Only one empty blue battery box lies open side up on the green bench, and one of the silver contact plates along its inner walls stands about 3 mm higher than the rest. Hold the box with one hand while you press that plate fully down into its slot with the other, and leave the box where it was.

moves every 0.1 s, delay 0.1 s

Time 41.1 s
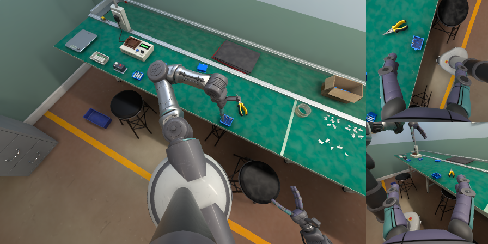C569 R595646228457507590590498543083t500450596i508549597m492549597e577605173 L543630313543590497471511405083t500550596i508451597m492451597e477607338

hold
R500501501499500502500 L501502501
R500503503497501505500 L501506502499501499500
R499506505495502509500 L502510503499501498500
R499508506494502513500 L503513504498502498500
R500510507493503515500 L504517505498502497500
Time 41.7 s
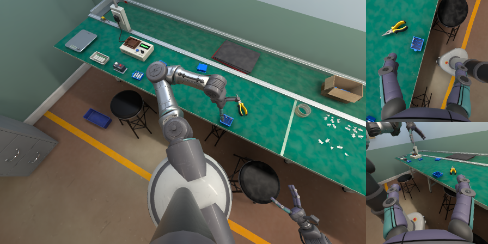C569 R595648230458508590591509541083t500450596i508549597m492549597e577605174 L544634314545589495470510405083t500550596i508451597m492451597e475607338

R500511509492503516500 L505520507498502496500
R500511509491503517500 L506522507497503496500
R499511509491503517500 L507524508497503496500
R499510508491503517500 L507525508497503496500
R500510509491503516500 L507525508497503496500
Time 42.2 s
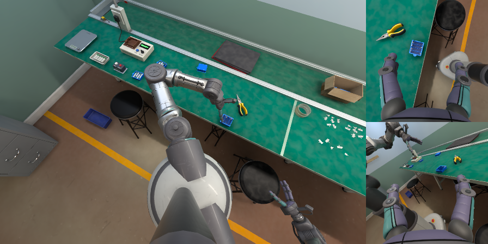C569 R595654234460509591585542533083t500450596i508549597m492549597e579608179 L548645318550586488466507406083t500550596i508451597m492451597e472609337

R500511509491503516500 L507526509496503496500
R500511509492503517500 L507526509496503496500
R500511508492503517500 L506526508497503495500
R499511508491503517500 L506525508497503495500
R499511509491503517500 L507525508497503496500
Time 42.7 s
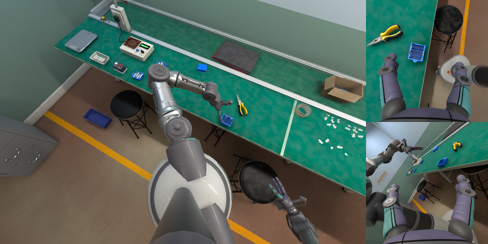C569 R595660239462511592569570520083t500450596i508549597m492549597e580612184 L551659322556580480461504408083t500550596i508451597m492451597e473610337

R500510509491503516500 L507526509497503496500
R500510509492503516500 L507526508497503496500
R500511508492504517500 L506525508497503496500
R499511508491503517500 L506523508497503496500
R499511508491503516500 L506522507497503496500
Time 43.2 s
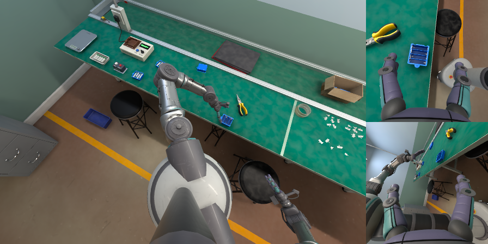C569 R595666243464514592544590504083t500450596i508549597m492549597e580615189 L555672326560575472456502410083t500550596i508451597m492451597e481611339

R500511509492503516500 L506520507498503496500
R500511509492503517500 L505518506498502497500
R500510509492503516500 L504516505498502497500
R500509508492503515500 L504514504498502497500
R500508507493502513500 L503512504498502498500
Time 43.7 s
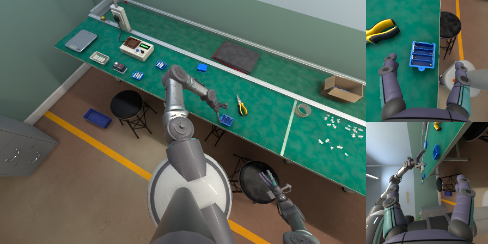C569 R595672248464517592515598488083t500450596i508549597m492549597e579620194 L558682329563570467453501412083t500550596i508451597m492451597e489614340

R499507506494502511500 L503510503499501498500
R499505504495502509500 L503508502499501498500
R500504503497501507500 L502506502
R500503502498501504500 L501504502
L500502500500500499500
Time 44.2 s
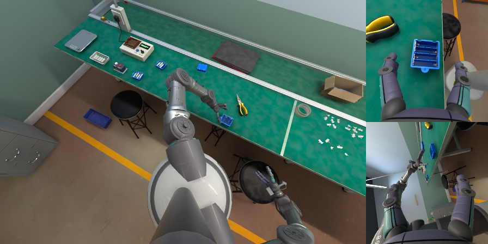C569 R595675251464519591498598479083t500450596i508549597m492549597e578624197 L559687331565567464451500413083t500550596i508451597m492451597e493618340

hold
L500499500
hold
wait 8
L500501500
L502509498t500496500i500504500m500504500
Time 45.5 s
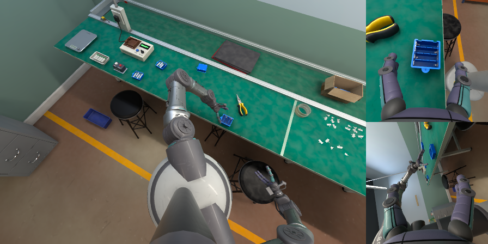C569 R595675251464519591497598479083t500450596i508549597m492549597e578624198 L559687331565567464451500413083t500550596i508451597m492451597e493619340

L505517497t500495500i500505500m500505500
L506520497t500495500i500505500m500505500
L506518497t500496500
L505515497t500494501i500505501m500505501
L503511498t500501500i500501500m500501500
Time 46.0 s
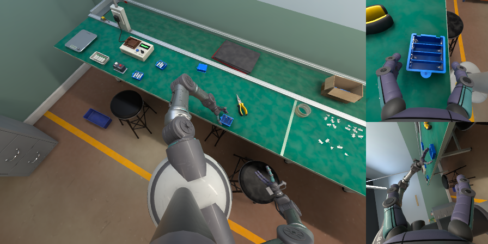C569 R595675251464519591497598478083t500450596i508549597m492549597e578624198 L562697329565567464451500413075t500543596i508457597m492457597e499626338

L501505499t500499500i500502500m500502500
Lt500492501i500507501m500507501
Lt500499500i500501500m500501500
L500500500t500502499i500498499m500498499
Li500496499m500496499
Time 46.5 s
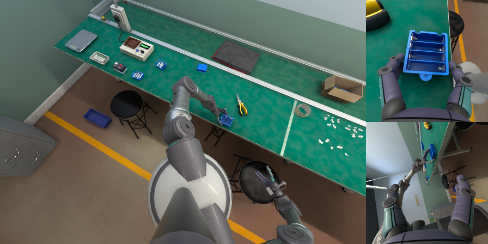C569 R595675251464519591497598479083t500450596i508549597m492549597e578624198 L562698329565567464451500413067t500539597i508461598m492461598e499627337

Lt500501499i500500499m500500499
Lt500495500i500504500m500504500
Lt500493500i500505500m500505500
Li500505500m500505500
Li500505500m500505500
Li500505500m500505500
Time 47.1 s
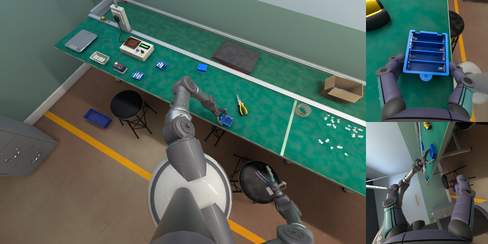C569 R595675251464519591497598479083t500450596i508549597m492549597e578624198 L562698329565567464451500413063t500537596i508463597m492463597e499627337

Lt500499500i500505500m500505500
Lt500498500i500505500m500505500
Lt500497500i500505500m500505500
Lt500501500i500499500m500501500
Lt500492500i500506500m500507500
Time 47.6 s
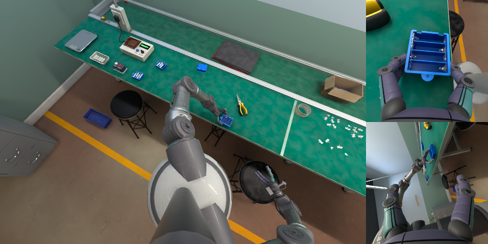C569 R595675251464519591497598479083t500450596i508549597m492549597e578624198 L562698329565567464451500413056t500536596i508468597m492469597e499627337

Lt500482499i500514499m500513499
Lt500474496i500520497m500519497
Lm500520497
Lt500476496i500521497m500522496
Lt500477496
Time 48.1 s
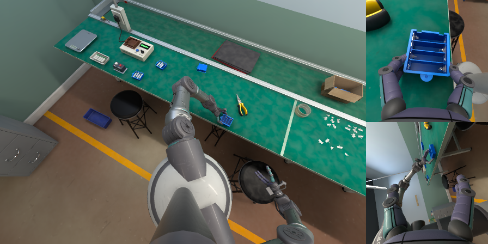C569 R595675251464519591497598479083t500450596i508549597m492549597e578624198 L562698329565567464451500413052t500533596i508469597m492469597e499627337

hold
Rt500502500i500499500m500499500 L500498500
R499500502t500505500i500495500m500495500 L500491500
R498501505t500508499i500492499m500492499 L500482499
R497502507t500510495i500490495m500490495 L501470498500501500500
R496502508t500511492i500489492m500489492 L502463493500503500500
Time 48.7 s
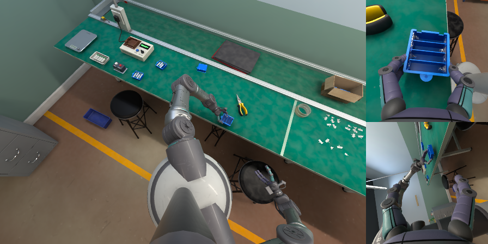C569 R594675252464519591497598479078t500455596i508544597m492544597e578624198 L562694329565567464451500413052t500532596i508469597m492469597e498624338

R496503509t500509491i500489490m500489490 L506467478500509500500
R496503510t500509491i500490491m500490491 L511476462500514500500
R495503511t500509494i500490494m500490494 L515485453500517500500
R495503512t500510497i500491497m500491497 L516491450500519500500
R495503511t500508499i500496499m500496499 L515494449500519500500e530500495
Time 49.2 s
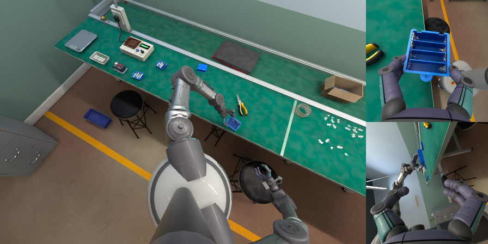C569 R592677258464519591497598478043t500471585i508526585m492526585e577626202 L567680312556567451433501425052t500532596i508469597m492469597e504614339

R496503510 L515494449499519500500
R496502509t500505499i500499499m500499499 L514494453499518500500
R497502508t500499500i500499500m500499500 L513494458500516500500
R497502506t500497500 L510496466500512500500
R498501505t500501499i500496499m500496499 L507497476500509500500
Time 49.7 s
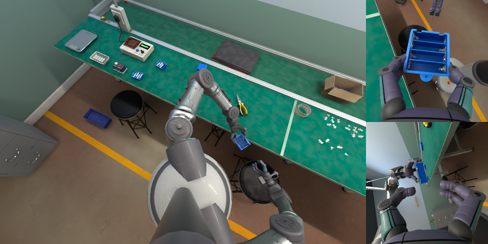C569 R590678262464519591497598479032t500479584i508522584m492522584e576627204 L574677289539567436415500448052t500532596i508469597m492469597e518614335

Rt500501500i500499500m500499500 L504498487
Rt500503500i500498500m500498500
Rt500500501i500501501m500501501
hold
R499500501
R495499509
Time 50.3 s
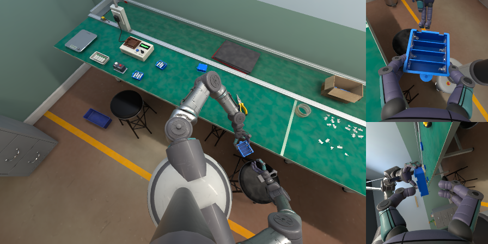C569 R590679264464519591497598478031t500479584i508521585m492521585e575628205 L576676283533567434411500455052t500532596i508469597m492469597e523614333

R491498517499501500500
R490497522499502500500
R490498522499502500500
R491498518
R494498513499501500500
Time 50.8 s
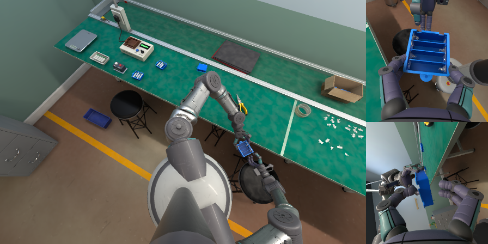C569 R586678272466520592497597477032t500478584i508521585m492521585e575626209 L576676283533567434411500455052t500532596i508469597m492469597e523614333

R497499507
hold
hold
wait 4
R500501501t500504500i500496500m500496500
R501501501t500505500i500495500m500495500
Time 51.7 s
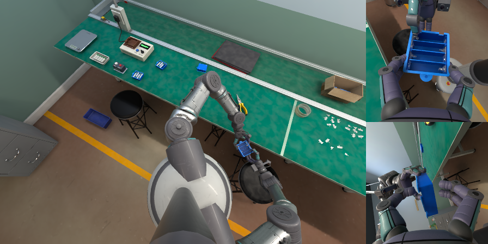C569 R585678276467521592497597477031t500479584i508521585m492521585e574626211 L576676283533567434411500455052t500532596i508469597m492469597e523614333

R501501501i500495500m500495500
Ri500495500m500495500
Rt500502500i500495500m500495500
Ri500495500m500495500
Rt500503500i500495500m500495500
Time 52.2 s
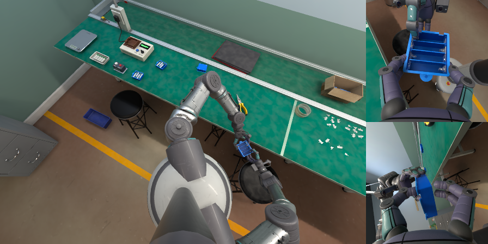C569 R585678276467521592497597477019t500483585i508514585m492514585e574627211 L576676283533567434411500455052t500532596i508469597m492469597e523614333

Rt500504500i500495500m500495500
Ri500495500m500495500
Rt500504500i500495500m500500499
Rt500500499i500499499m500499499
Rt500507495i500495496m500494496
Rt500512491i500490493m500488494
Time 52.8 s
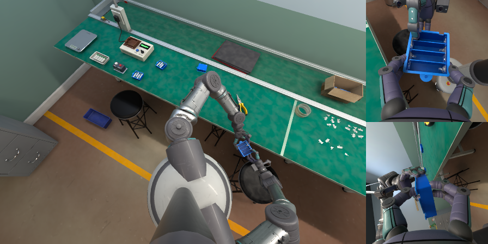C569 R585678276467521592497597477013t500486585i508509586m492511585e574627211 L576676283534567434411500455052t500532596i508469597m492469597e523614333

Rt500516487i500487491m500486491
Rt500512491i500490493m500489493
Rt500509496i500492496m500490495
hold
hold
Ri500491495
